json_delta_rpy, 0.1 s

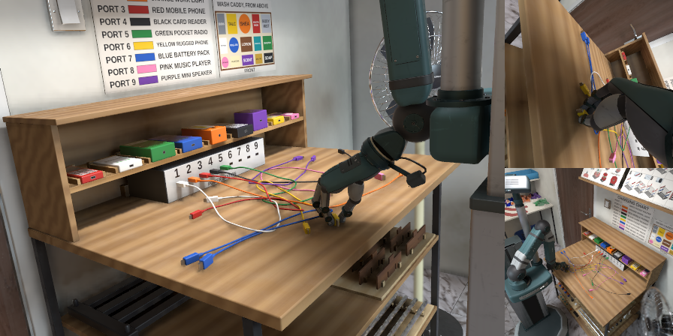R -25 397 797, 24 28 -93, -58 81 9, 6, tips 15 38 124, 24 58 126, 7 60 126. Base. Camera -750 7 1117, 75 61 -25, 61 -79 -8

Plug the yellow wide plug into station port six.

{"arm": {"grip": 0.00}}
